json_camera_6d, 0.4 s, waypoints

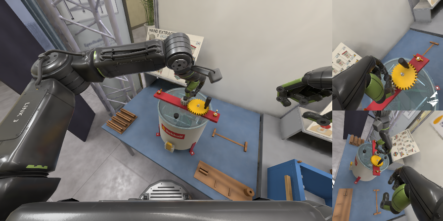R 302 3 263, 0 64 77, -49 -67 56, 14, tips 17 26 106, 17 68 108, 6 43 74, -10 40 66, -22 39 59. L 112 -64 461, -1 64 77, -71 53 -46, 7, tips 18 -31 106, 18 -61 108, 6 -45 62, -10 -43 56, -22 -42 51. Base. Camera 1397, 0 -64 -77
{"right": {"position": [0.302, 0.003, 0.263], "rotation": [-0.869, 0.378, -0.319, -0.494, -0.665, 0.559], "gripper": 0.014, "thumb": [0.017, 0.026, 0.106], "index": [0.017, 0.068, 0.108], "middle": [0.006, 0.043, 0.074], "ring": [-0.010, 0.040, 0.066], "little": [-0.022, 0.039, 0.059]}, "left": {"position": [0.112, -0.064, 0.461], "rotation": [0.702, 0.550, -0.453, -0.712, 0.535, -0.455], "gripper": 0.007, "thumb": [0.018, -0.031, 0.106], "index": [0.018, -0.061, 0.108], "middle": [0.006, -0.045, 0.062], "ring": [-0.010, -0.043, 0.056], "little": [-0.022, -0.042, 0.051]}, "base": [0.000, 0.000, 0.000]}

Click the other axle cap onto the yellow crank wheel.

{"right": {"position": [0.301, 0.003, 0.264], "rotation": [-0.869, 0.378, -0.319, -0.495, -0.666, 0.558], "gripper": 0.015, "thumb": [0.017, 0.026, 0.106], "index": [0.017, 0.067, 0.108], "middle": [0.006, 0.044, 0.074], "ring": [-0.010, 0.040, 0.066], "little": [-0.021, 0.039, 0.059]}, "left": {"position": [0.131, -0.042, 0.482], "rotation": [0.705, 0.546, -0.452, -0.709, 0.540, -0.453], "gripper": 0.000, "thumb": [0.018, -0.035, 0.105], "index": [0.019, -0.055, 0.105], "middle": [0.006, -0.045, 0.062], "ring": [-0.011, -0.043, 0.055], "little": [-0.021, -0.041, 0.051]}, "base": [0.000, 0.000, 0.000]}
